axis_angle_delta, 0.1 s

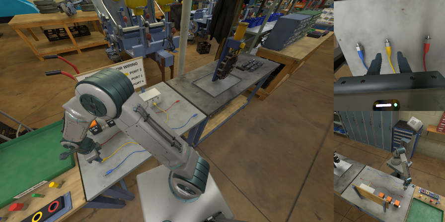R 343 399 63, 1 0 -100, 96 28 1, 36. Base. Camera -3 122 707, 62 -24 -75, -36 -93 0

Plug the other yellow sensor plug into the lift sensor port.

position: 0.0 -0.1 -0.2
base: 0.0 0.0 0.0
